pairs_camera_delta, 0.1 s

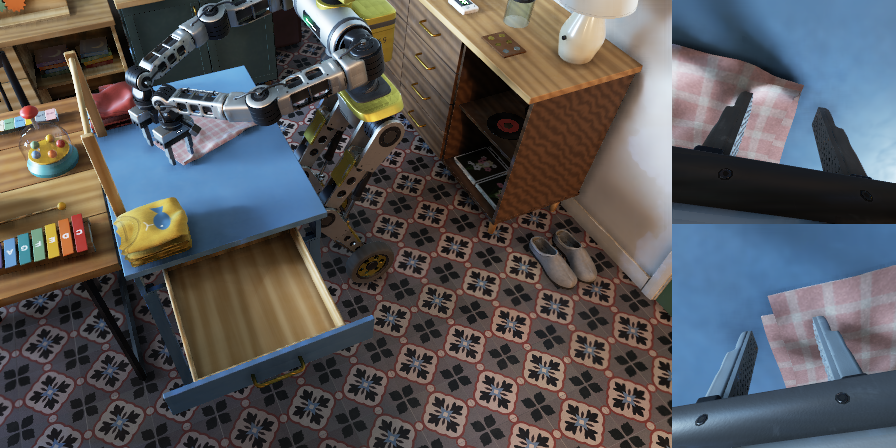R -552 -271 1742, 3 68 73, 68 -55 49, 52. L -466 -207 1687, -1 65 76, -67 56 -48, 56. Base. Camera 1949, 0 -65 -76

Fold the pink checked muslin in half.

R: position x=+1 y=+5 z=+4 rotation rx=+0.0 ry=+0.0 rz=+0.0 | L: position x=+0 y=+4 z=+5 | base forward=+0 left=+0 turn_left=+0.0
